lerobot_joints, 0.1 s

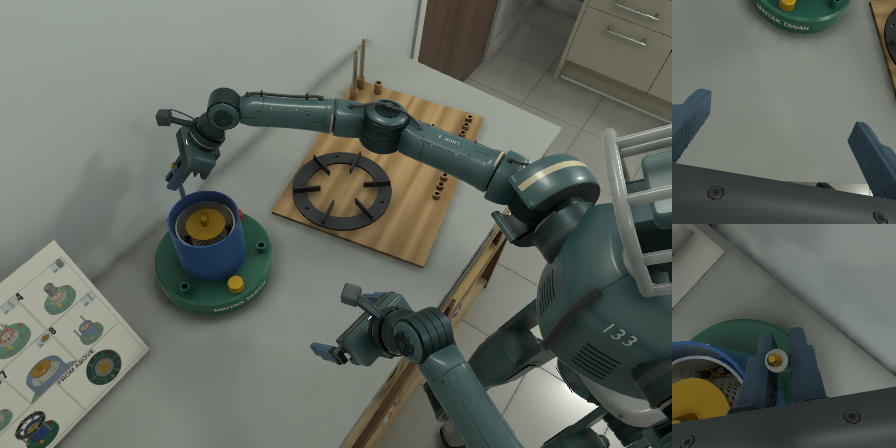R joints 95 54 -86 34 96 -60 -17, 651 -595 197, 61 -5 -79, -9 -100 -1, 11. L joints 103 12 -85 94 -90 58 -159, 462 -143 260, 27 -59 -76, -91 -42 0, 110. Torso joints 374. Base. Camera 649 245 1127, -23 -54 -81, -93 37 2
{"right_j1.pos": 94.9, "right_j2.pos": 53.7, "right_j3.pos": -86.0, "right_j4.pos": 34.5, "right_j5.pos": 95.7, "right_j6.pos": -60.2, "right_j7.pos": -16.7, "right_grip.pos": 10, "left_j1.pos": 102.9, "left_j2.pos": 12.0, "left_j3.pos": -85.2, "left_j4.pos": 93.6, "left_j5.pos": -90.3, "left_j6.pos": 57.9, "left_j7.pos": -158.7, "left_grip.pos": 100, "t1.pos": 373.5, "forward.pos": 0.0, "left.pos": 0.0, "turn_left.pos": 0.0}

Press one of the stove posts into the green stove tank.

{"right_j1.pos": 95.0, "right_j2.pos": 53.8, "right_j3.pos": -86.1, "right_j4.pos": 34.6, "right_j5.pos": 95.6, "right_j6.pos": -60.3, "right_j7.pos": -16.6, "right_grip.pos": 0, "left_j1.pos": 102.9, "left_j2.pos": 12.0, "left_j3.pos": -85.2, "left_j4.pos": 93.6, "left_j5.pos": -90.3, "left_j6.pos": 57.9, "left_j7.pos": -158.7, "left_grip.pos": 100, "t1.pos": 373.6, "forward.pos": 0.1, "left.pos": 0.0, "turn_left.pos": 0.0}
